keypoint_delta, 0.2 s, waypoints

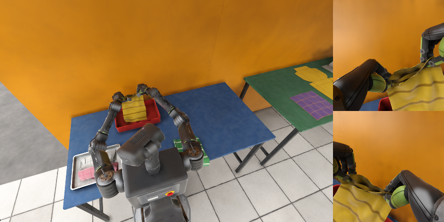R -254 888 1008, -45 84 29, -40 -48 78, 0, tips 15 35 122, 21 46 124, 3 44 123, -12 47 122, -28 88 110. L -370 898 950, 9 83 55, 38 49 -79, 0, tips 17 -40 125, 23 -52 126, 6 -49 127, -12 -47 122, -28 -49 109. Base. Camera 1909, -1 74 67, 100 2 0

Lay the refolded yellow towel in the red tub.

R498513503501498506502498506t503527488i498482491m502494496r500501500l500500500 L496512508504501500502496507t503463480i496522490m499512493r500499500l500500500
